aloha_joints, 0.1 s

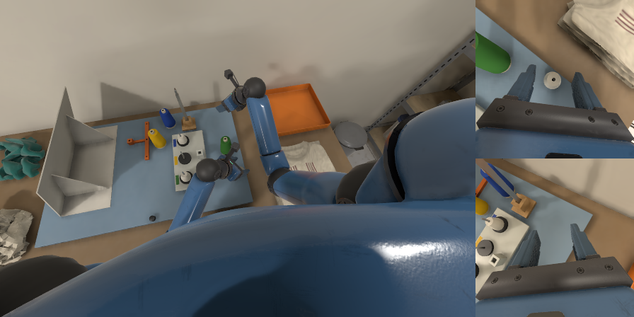R joints -3 17 105 21 -87 154, 619 -98 182, 52 37 -77, 58 -82 -1, 54. L joints -42 -7 119 14 -78 159, 357 -96 97, 26 -55 -80, -90 -43 0, 63. Torso joints 666. Base. Camera 79 -1 792, 41 -12 -90, -27 -96 1
[-0.729, -0.121, 2.080, 0.236, -1.364, 2.769, 0.67, -0.054, 0.290, 1.829, 0.361, -1.511, 2.680, 0.57, 0.666, 0.000, 0.000, 0.000]

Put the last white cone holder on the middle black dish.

[-0.729, -0.125, 2.064, 0.242, -1.345, 2.761, 0.67, -0.021, 0.287, 1.820, 0.359, -1.503, 2.672, 0.57, 0.666, 0.000, 0.000, 0.000]
